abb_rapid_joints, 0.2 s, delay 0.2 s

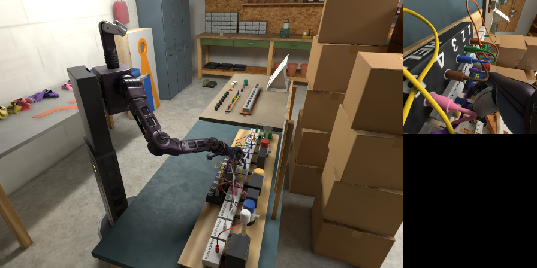R joints -9 55 1 83 14 -25 -13, 451 -552 73, 26 -72 -64, 94 34 0, 5, tips 13 27 104, 13 54 105, 6 37 57, -8 34 52, -18 34 46. Torso joints 741. Base. Camera -296 -1275 838, 49 71 -50, 82 -58 -2
MoveAbsJ [-9.5,54.9,0.5,83.3,13.5,-25.4,-13.4], vmax, fine, tool0;
g_MoveTo 5.3;
Set_thumb [12.7,27.3,104.0];
Set_index [13.1,53.8,104.8];
Set_middle [5.6,36.6,57.4];
Set_ring [-7.9,34.2,51.7];
Set_little [-17.7,33.6,46.3];
Set_torso [740.9];
Set_base [0.0,0.0,0.0];

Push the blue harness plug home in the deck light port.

MoveAbsJ [-14.1,54.9,4.7,92.0,12.0,-31.4,-11.5], vmax, fine, tool0;
g_MoveTo 6.1;
Set_thumb [12.6,26.4,104.2];
Set_index [13.0,54.9,105.0];
Set_middle [5.6,36.7,60.1];
Set_ring [-7.9,34.3,54.1];
Set_little [-17.7,33.5,48.8];
Set_base [0.0,-0.1,0.0];
